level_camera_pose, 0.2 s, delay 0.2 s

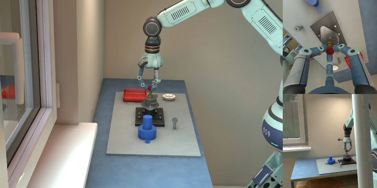R 57 628 1839, 0 100 1, -52 0 86, 18, tips 0 -16 146, 15 9 146, -15 8 146. Base. Camera 781, 1 34 94, 100 -3 0
R514657710500600501448500586018t500500500i500500500m500500500 B500500500

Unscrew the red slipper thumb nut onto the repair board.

R514657710500600500401500512003t500509496i488491493m514495493
